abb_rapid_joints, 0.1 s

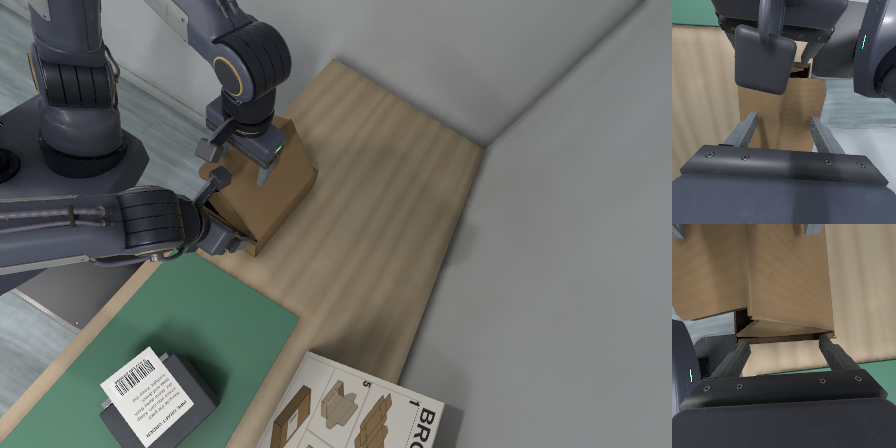R joints -18 43 24 86 -14 50 -45, 458 120 874, 2 45 -89, 100 -2 0, 99. L joints -32 20 -26 83 -11 87 -83, 445 208 970, -9 1 -100, -100 3 9, 75. Torso joints 366. Base. Camera 651 -55 1461, -2 47 -88, 84 48 24
T_ROB_R: MoveAbsJ [-18.1,42.9,23.8,85.7,-14.2,49.9,-44.8], vmax, fine, tool0;
T_ROB_R: g_MoveTo 99.2;
T_ROB_L: MoveAbsJ [-32.0,20.0,-26.4,82.6,-10.9,86.7,-83.3], vmax, fine, tool0;
T_ROB_L: g_MoveTo 75.2;
Set_torso [366.4];
Set_base [0.0,0.0,0.0];

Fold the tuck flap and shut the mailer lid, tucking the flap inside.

T_ROB_R: MoveAbsJ [-18.1,43.4,23.5,85.7,-14.4,49.8,-44.6], vmax, fine, tool0;
T_ROB_R: g_MoveTo 99.5;
T_ROB_L: MoveAbsJ [-32.7,18.2,-26.4,85.4,-11.8,83.3,-82.5], vmax, fine, tool0;
T_ROB_L: g_MoveTo 75.0;
Set_base [0.1,0.1,0.0];
